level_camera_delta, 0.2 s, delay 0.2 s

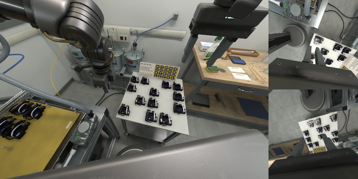R 190 155 239, 0 100 0, -96 0 27, 62. L -135 348 281, -9 100 1, 10 0 99, 14. Base. Head -9 51. Camera 1463, 0 78 63, 100 0 0

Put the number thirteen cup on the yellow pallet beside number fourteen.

R501500500 L501500500500500500500 B500500362 E499500
